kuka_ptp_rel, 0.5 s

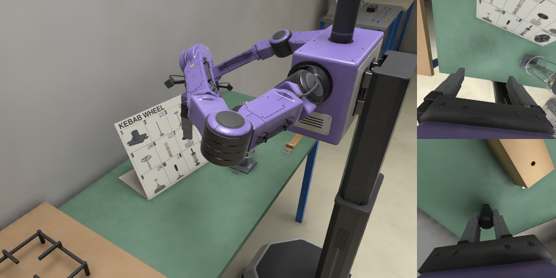R joints 79 18 64 48 -57 -72 -12, 619 -192 59, 0 0 -100, -87 49 0, 31. L joints 135 88 54 138 -42 -117 -91, 345 300 327, 0 0 -100, 0 -100 0, 94. Torso joints 813. Base. Camera -180 1020 865, 47 -69 -55, -83 -56 0

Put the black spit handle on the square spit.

R: PTP_REL {A1 6.04, A2 4.11, A3 -1.10, A4 10.04, A5 0.38, A6 -2.24, A7 3.13}
R: GRIP(19.3)
L: PTP_REL {A1 0.05, A2 0.17, A3 0.04, A4 0.17, A5 0.06, A6 -0.15, A7 0.13}
